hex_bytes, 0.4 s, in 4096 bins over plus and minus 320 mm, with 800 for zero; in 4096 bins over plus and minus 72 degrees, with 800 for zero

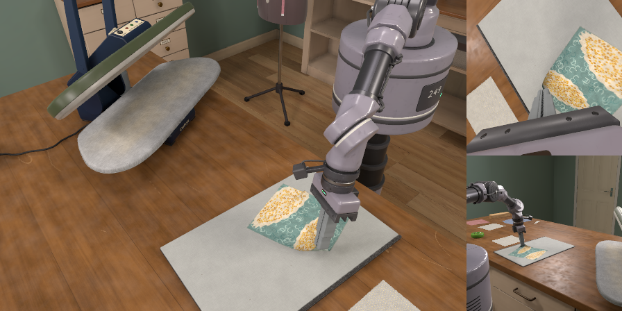R 160 669 502, -13 97 -20, -26 16 95, 2. Camera 711, -3 64 77, 100 5 0

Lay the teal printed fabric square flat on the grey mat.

7FF7A883087E80E81BD26
